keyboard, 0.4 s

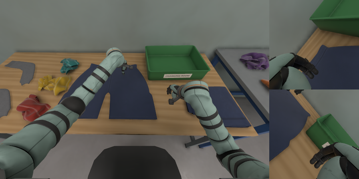R 198 477 300, 0 100 0, -9 0 100, 37, tips 13 15 104, 18 64 105, 3 65 105. L -70 483 506, -1 100 -1, -13 -1 -99, 37, tips 13 -15 104, 18 -64 105, 4 -65 105. Base. Head 0 48. Camera 587, 0 81 59, 100 0 0

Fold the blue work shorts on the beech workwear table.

R> a4 f6 s1 x1 thumb -1 -11 2 index 0 6 2 middle 0 1 2 L> d2 f4 w9 x1 thumb -1 11 2 index 0 -6 2 middle 0 -1 2
